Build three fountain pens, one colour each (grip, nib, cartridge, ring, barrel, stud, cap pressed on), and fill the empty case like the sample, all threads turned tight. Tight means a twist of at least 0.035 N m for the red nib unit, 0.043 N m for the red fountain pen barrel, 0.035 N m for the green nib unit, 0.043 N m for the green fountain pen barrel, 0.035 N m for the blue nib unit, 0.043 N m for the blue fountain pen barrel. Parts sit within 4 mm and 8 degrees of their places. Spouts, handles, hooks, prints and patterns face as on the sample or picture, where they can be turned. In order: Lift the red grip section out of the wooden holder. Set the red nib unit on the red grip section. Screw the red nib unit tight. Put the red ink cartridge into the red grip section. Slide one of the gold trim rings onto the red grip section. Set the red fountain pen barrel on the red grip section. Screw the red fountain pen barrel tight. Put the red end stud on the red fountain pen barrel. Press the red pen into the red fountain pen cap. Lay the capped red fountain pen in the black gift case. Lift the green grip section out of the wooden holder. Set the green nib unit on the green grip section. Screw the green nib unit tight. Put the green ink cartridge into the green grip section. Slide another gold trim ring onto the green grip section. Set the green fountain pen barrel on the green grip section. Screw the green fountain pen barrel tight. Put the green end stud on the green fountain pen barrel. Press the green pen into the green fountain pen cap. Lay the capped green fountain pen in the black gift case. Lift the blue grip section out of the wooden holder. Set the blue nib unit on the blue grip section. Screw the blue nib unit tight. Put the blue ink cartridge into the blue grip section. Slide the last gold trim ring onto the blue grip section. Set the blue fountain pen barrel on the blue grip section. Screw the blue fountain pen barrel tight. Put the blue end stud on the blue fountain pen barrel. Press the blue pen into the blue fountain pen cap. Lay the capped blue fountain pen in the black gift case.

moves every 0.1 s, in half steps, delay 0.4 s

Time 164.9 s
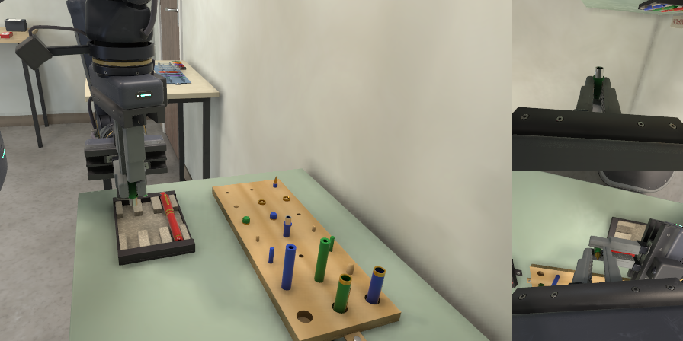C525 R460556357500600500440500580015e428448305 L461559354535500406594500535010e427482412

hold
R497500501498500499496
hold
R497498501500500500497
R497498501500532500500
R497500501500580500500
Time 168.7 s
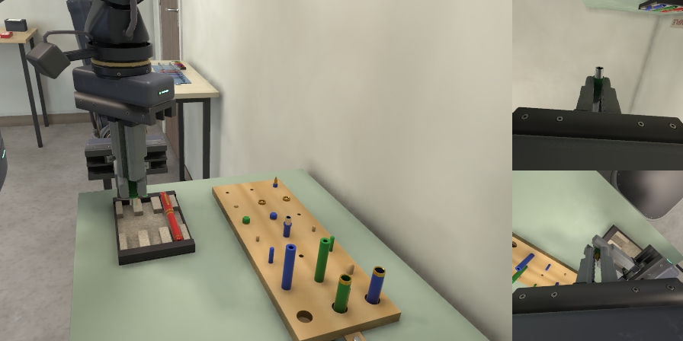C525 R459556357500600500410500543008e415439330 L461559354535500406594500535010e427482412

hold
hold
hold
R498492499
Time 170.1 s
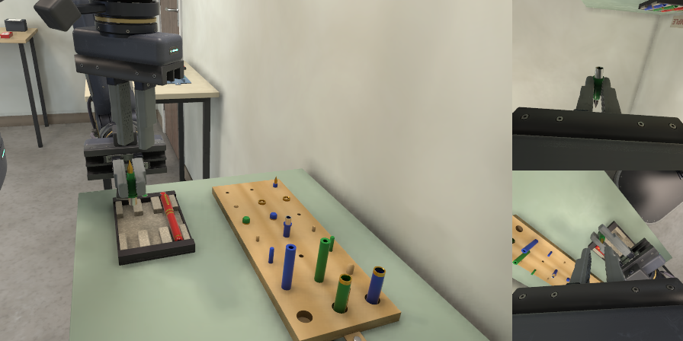C525 R463545358500600500404500528019e411438324 L460559354535500406594500535010e427482412

R595546523501410498500 L498498499467500588500e503502530
R593548523501408498500 L498498499464500594500
R590548521501410498500 L497498501463500595500
R591548523501412498500 L497498501463500595500e502506532
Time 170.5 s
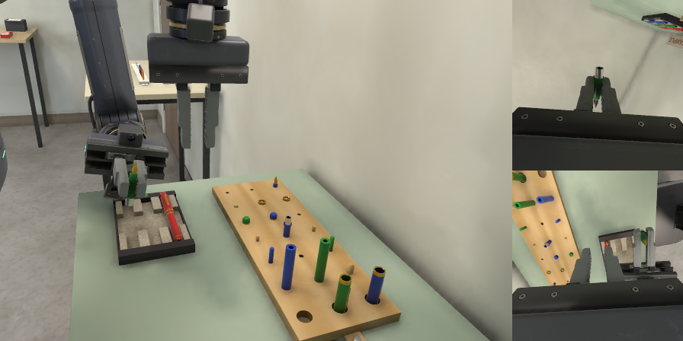C525 R483547362500600500405500467019e426444333 L460559354535500406590527534010e427482415

R591548523501412498500 L497498501464500594500
R591552523501412498500 L496498500462500597500
R587558522501416498500 L497498501462500597500e500510527
R570564516501430498500 L497498501461500595500
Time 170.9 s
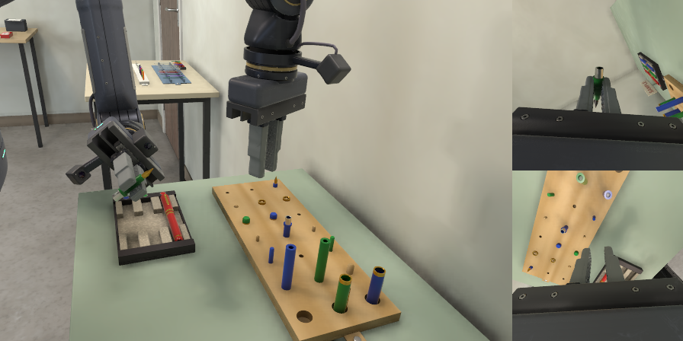C525 R504558367499600500448500415019e445457337 L461559354536500407548586519010e428483423

R548572512501450498500 L498498499461500595500
R525566508499470497500 L497498501463500595500e500510527
R509556504499486497500 L497498501462500597500
R499540502 L497498501467500588500
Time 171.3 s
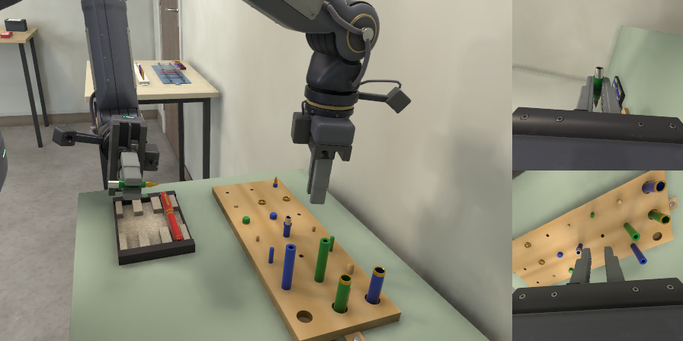C525 R524570372499600500510500401019e460478340 L461559354536501407477597492010e428484430

R497530501 L497500501469500578500e500510518
R497516501 L497498501475500561500
L498498499484500539500
R497498501 L498498499492500521500
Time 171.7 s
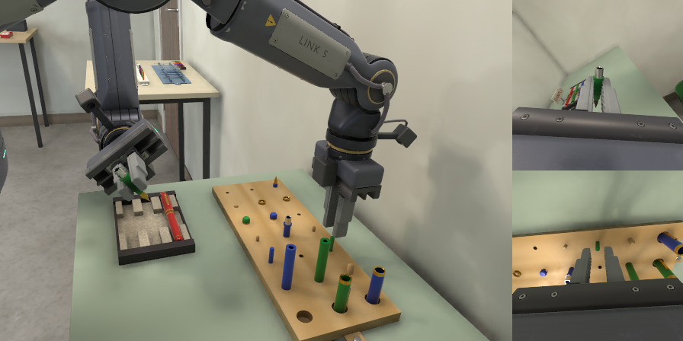C525 R531585374500600500536500407019e467493343 L461559354536500407420552470010e428486436

L497500501
hold
hold
R498498499500500500481
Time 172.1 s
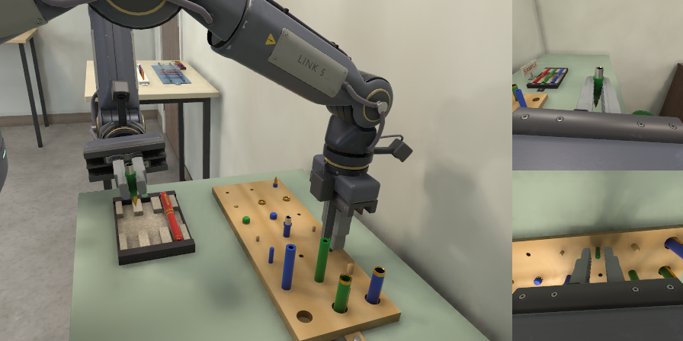C525 R531589374500600500536500407019e467496343 L461559354536500407407504464010e428488439

hold
hold
hold
hold
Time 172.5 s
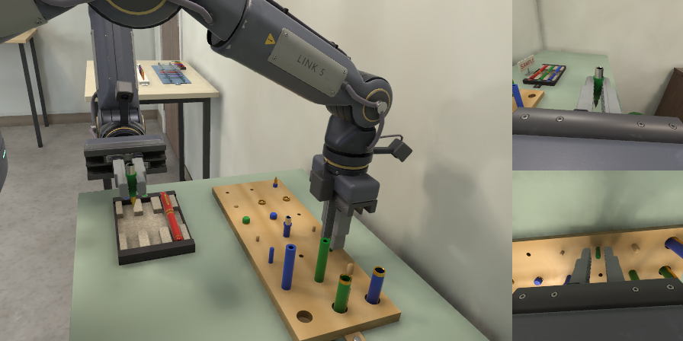C525 R531589374500600500535500406019e467496344 L460559354536500407407501464010e428488439

hold
hold
R497490501
R497478501
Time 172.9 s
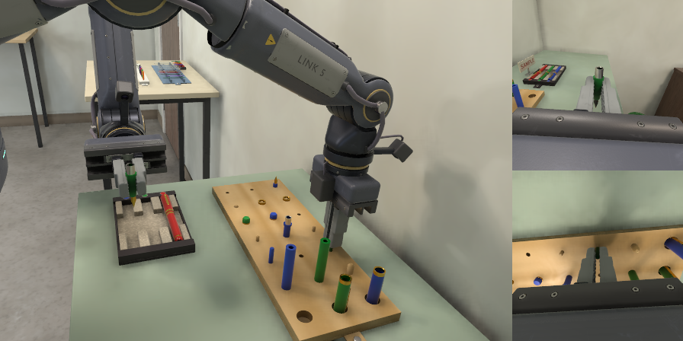C525 R531589374500600500535500406006e467496343 L461559354536500407407501464010e428488439

R497458501
R497436501
R490420497
R478420496
R455424492
R427434485
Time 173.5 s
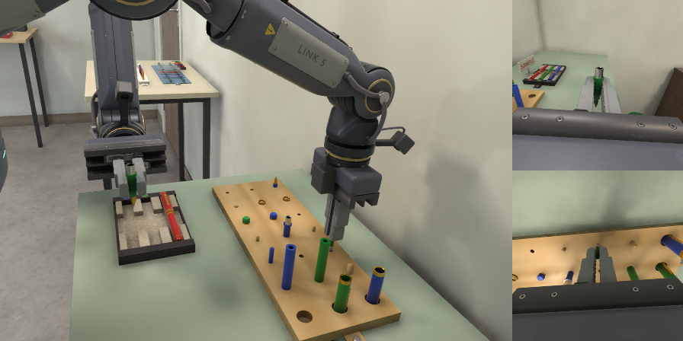C525 R531585374500600500535500407005e466493343 L461559354536500407407501464010e428488439

R409440481
R401448479
R397452479
R399454479
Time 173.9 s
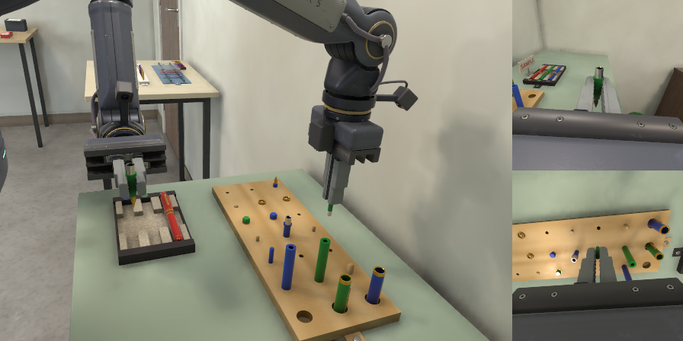C525 R527568373500600500535500406005e461479340 L461559354536500407407501464010e428488439

R399454479
R399454479
R399454479
R397454479
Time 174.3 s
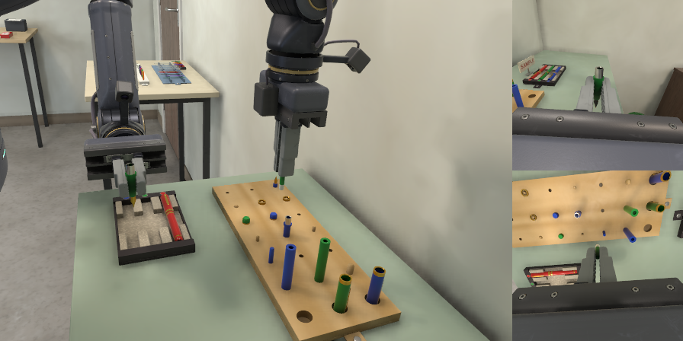C525 R506556368501600500535500406005e447459332 L460559354536500407407501464010e428488439

R400462477
R406470475
R422486478
R442504483
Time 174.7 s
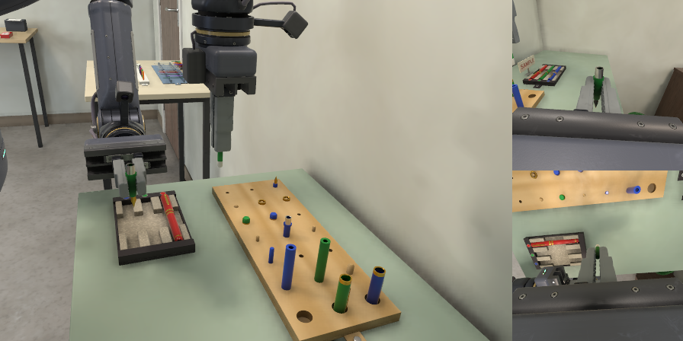C525 R484546364501600500535500406005e431446323 L461559354536500407407501464010e428488439

R466516488
R483520494
R494516499
hold
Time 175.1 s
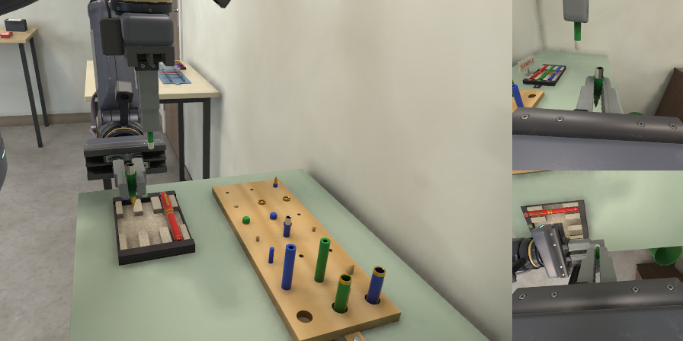C525 R464540359501600500535500406005e415440313 L460559354536500407407501464010e428488439

hold
hold
R497500501
R499502502
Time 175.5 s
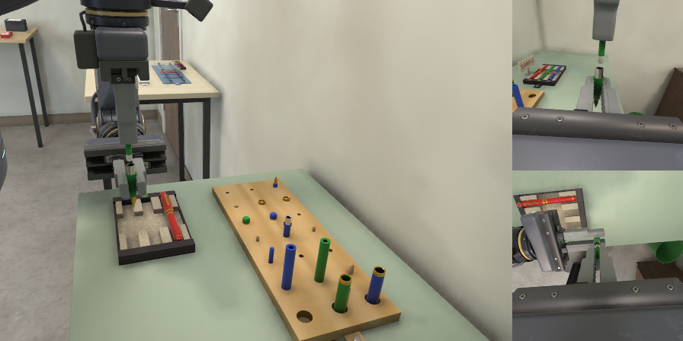C525 R459544357500600500535500407005e414440312 L461559354536500407407501464010e428488439

R499508502
R497516501
R497522501
R497526501
R498530499
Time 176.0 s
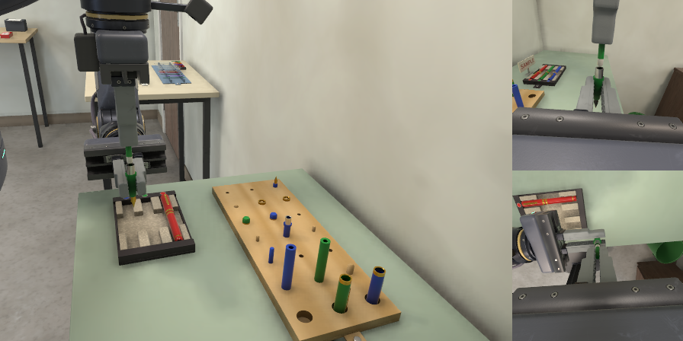C525 R459545357500600500535500407005e414440312 L460559354536500407407501464010e428488439

R498532499
R496534498
R496534498
R496530498
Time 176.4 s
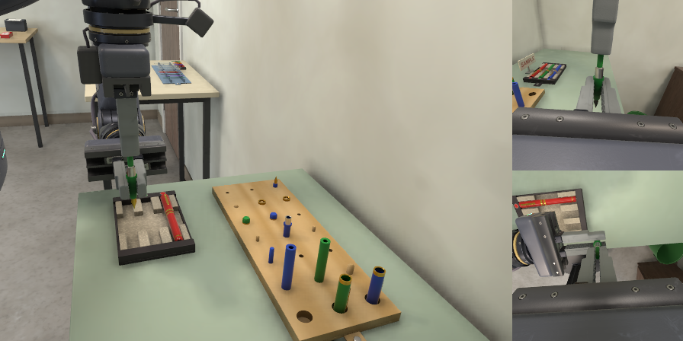C525 R460549357500600500535500406005e417441314 L461560354536501407407500464010e428488439

hold
hold
R496514498
R496508498
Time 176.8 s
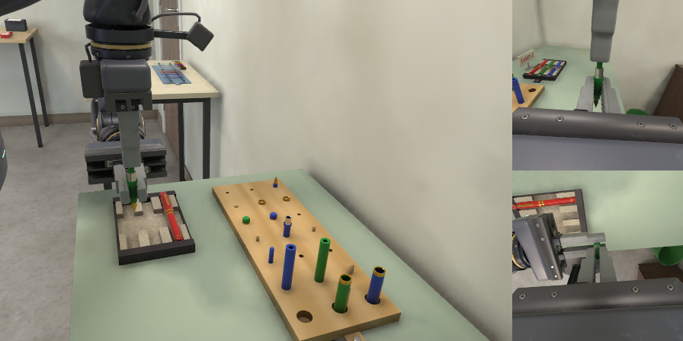C525 R460552358500600501535500406006e419441315 L460562354536503407407500464010e428489439

R496498498
R496488498
R496488500
R495490502
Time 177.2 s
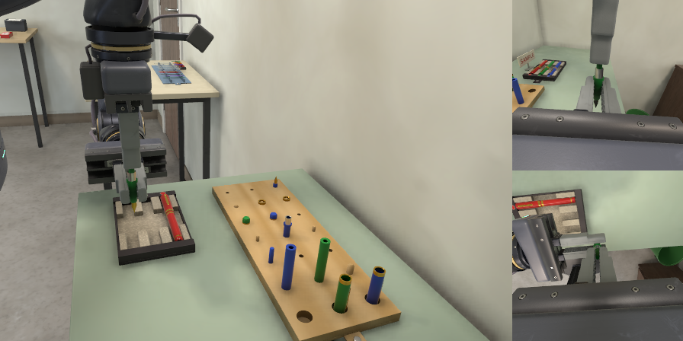C525 R460552358500600500535500406006e419441315 L461561354536503407407500464010e428489439

R496494503
hold
R497496501
hold
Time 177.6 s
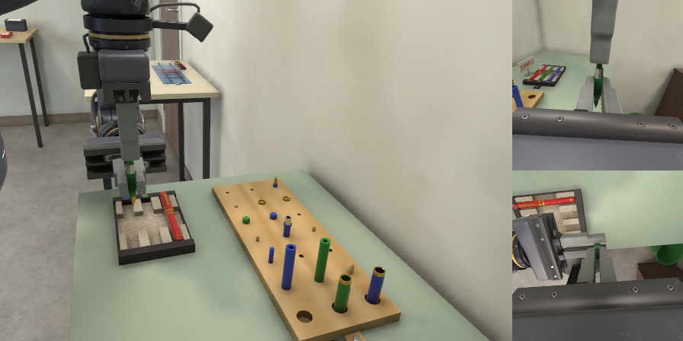C525 R460549357500600500535500406006e417441314 L460559354535500407407501465010e428488439

R497496501500500500521
hold
hold
hold
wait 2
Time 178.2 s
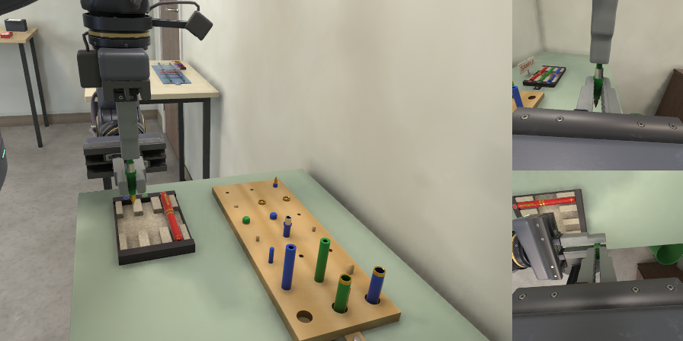C525 R460549357501600500535500406005e417441314 L460558354535499407407501465010e428488440

R497498501
R497488501
R497476501
R499464502
R507458508
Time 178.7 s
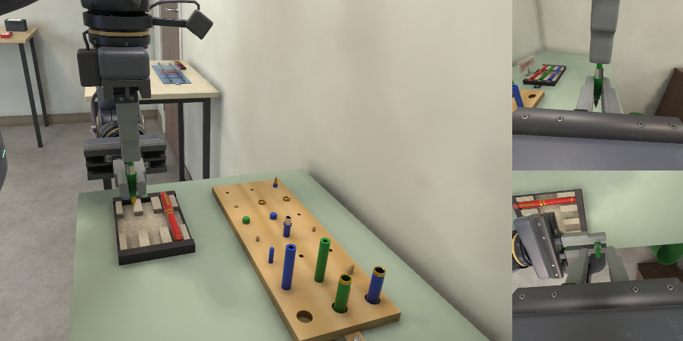C525 R460549357500600500535500406026e417441314 L461559354536500407407501464010e428488439

R525466521
R544480537
R563502550
R572520559
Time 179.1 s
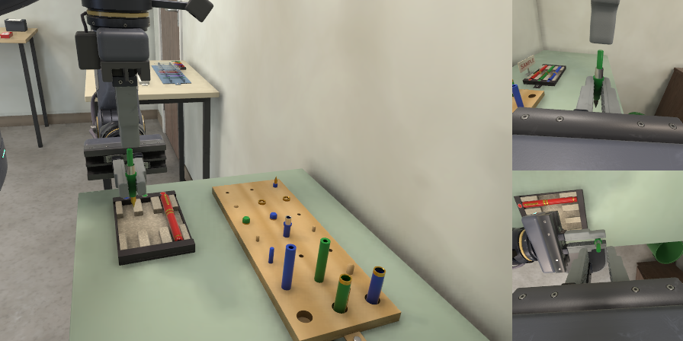C525 R460543358500600500535500406026e414440312 L460559354536500407407501464010e428488439

R572536559
R568550557e577542557
R562558556
R556562558
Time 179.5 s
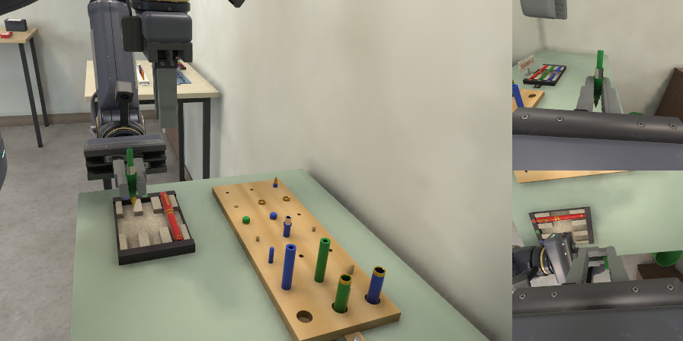C525 R471541366500600500535500406026e421442318 L461559354536500407407501464010e428488439

R552562563
R548562567
R541560571
R538562574
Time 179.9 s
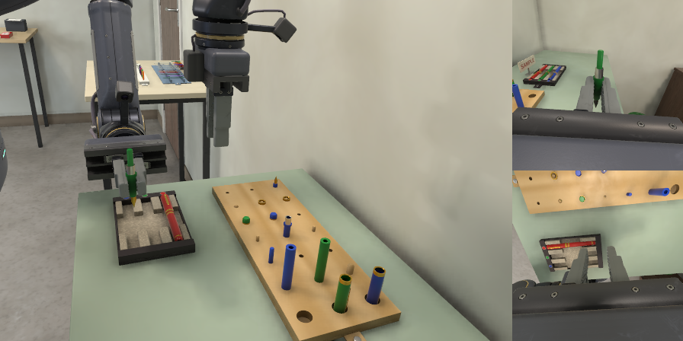C525 R486552379500600500535500406026e437450331 L461559354536500407407501464010e428488439

R536566573
R532568568
R523572553
R515572534
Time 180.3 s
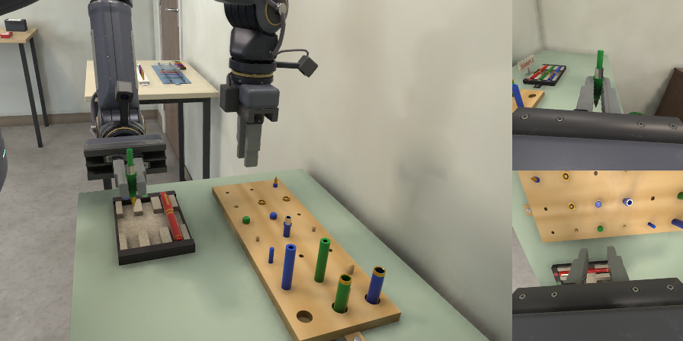C525 R497566394500600500535500406026e449463345 L460559354536500407407501464010e428488439

R507564517
R502550505
R498532499
R498522499
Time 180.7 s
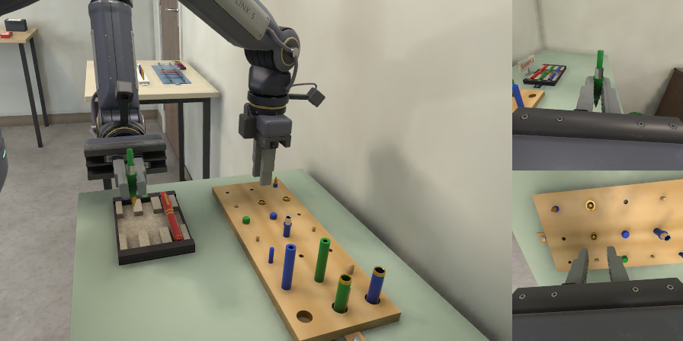C525 R503582407500600499535500406026e456480358 L461559354536500407407501464010e428488439

R498510499
R498502499
hold
hold
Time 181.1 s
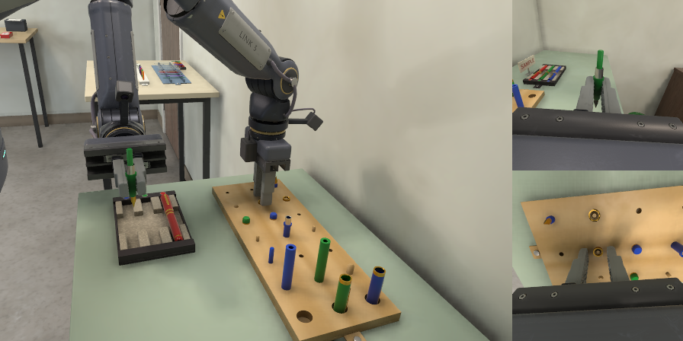C525 R504592408500600500535500406026e458488362 L460559354536500407407501464010e428488439

hold
hold
R499498497
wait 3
R498498499500500500474
hold
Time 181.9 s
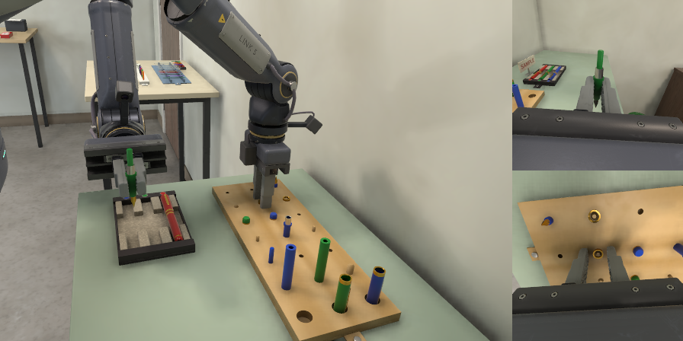C525 R504593408500600500535500406026e459489362 L460559354536500407407501464010e428488439

hold
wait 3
R497492501
R497482501
R498464499
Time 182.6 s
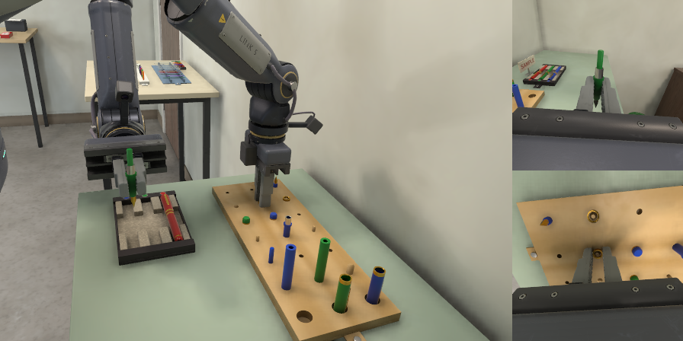C525 R504593408500600500535500406014e459489362 L460559354536500407407501464010e428488439

R497442496
R491424487
R483412470
R474412452
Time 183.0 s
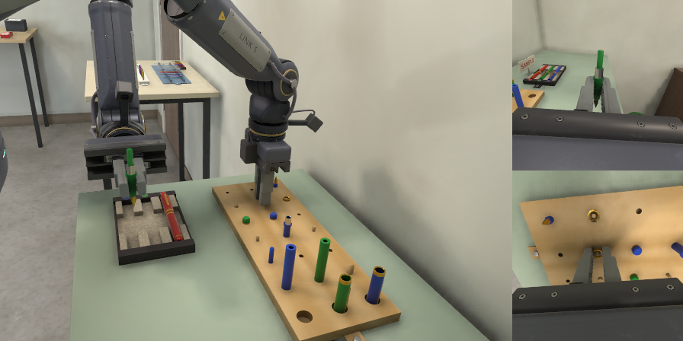C525 R504591408500600500535500406013e458488362 L460559354536500407407501464010e428488439

R467420440
R464422432
R465426430
R460430430
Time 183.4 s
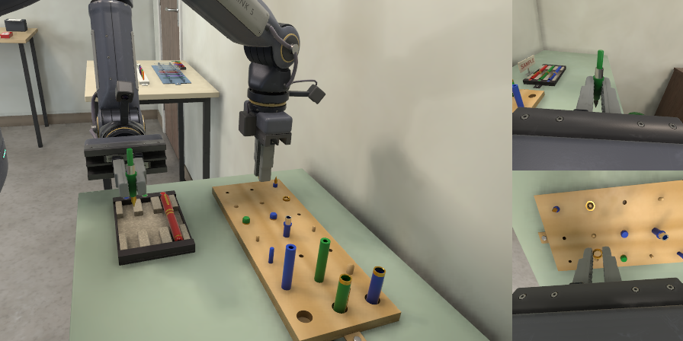C525 R503576405501600500535500406013e455476357 L460559354536500407407501464010e428488439

R452436428
R446444428
R439452429
R432462430
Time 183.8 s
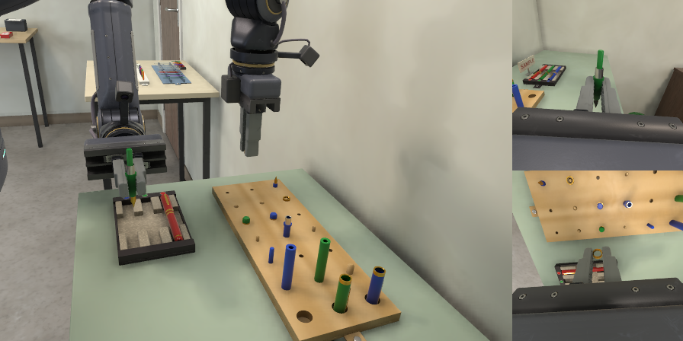C525 R495559391501600500535500406013e446460343 L460559354536500407407501464010e428488439

R424470428
R422478436
R422484445
R430496460
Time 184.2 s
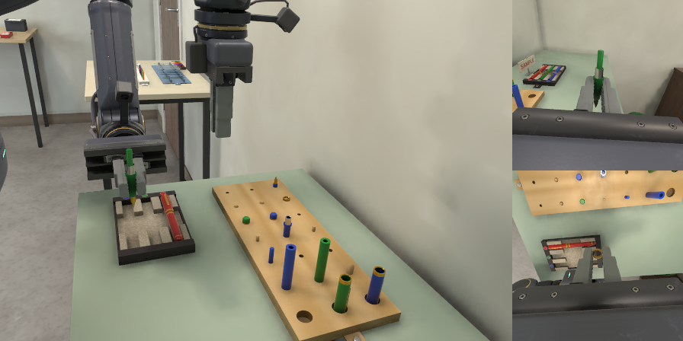C525 R484546375501600500535500406013e434448329 L460559354536500407407501464010e428488439

R448508475
R466516488
R484520497
R494516499
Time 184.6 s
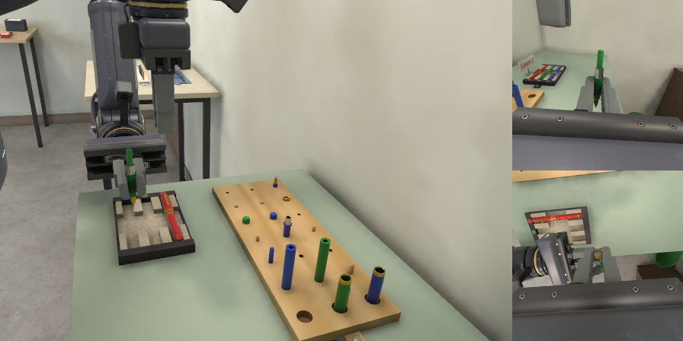C525 R467541361501600500535500406013e418441315 L460559354536500407407501464010e428488439

hold
hold
hold
R497500501
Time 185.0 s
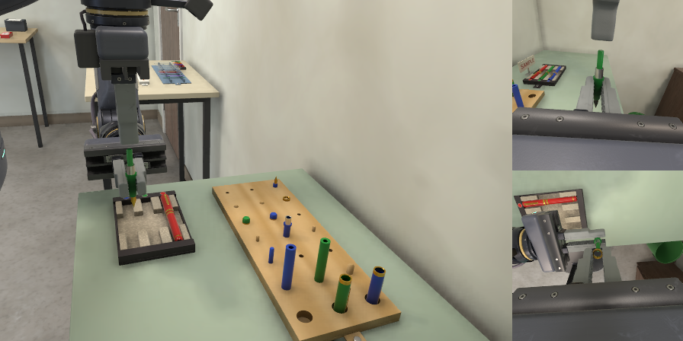C525 R459544357500600500535500407013e414440312 L461559354536500407407501464010e428488439

R498504499
R498510499
R497518501
R497522501
R497522501
